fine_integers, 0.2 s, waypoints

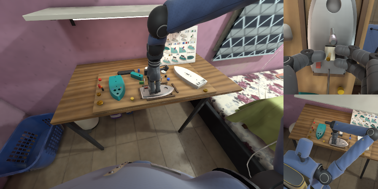R 567 -43 48, 2 -1 -100, -97 -25 -1, 16, tips 0 -22 159, 15 17 161, -15 17 160. Base. Head 3 48. Camera 134 0 478, 67 3 -75, 5 -100 0
56712,-4349,4825,24794,-19287,320,1633,0,-2168,15917,1517,1690,16067,-1517,1740,15970,0,0,0,455,8366

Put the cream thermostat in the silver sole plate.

56638,-4335,5613,24778,-19268,345,131,0,-1450,15594,1517,1023,15765,-1517,1363,15880,6,10,-3,455,8356
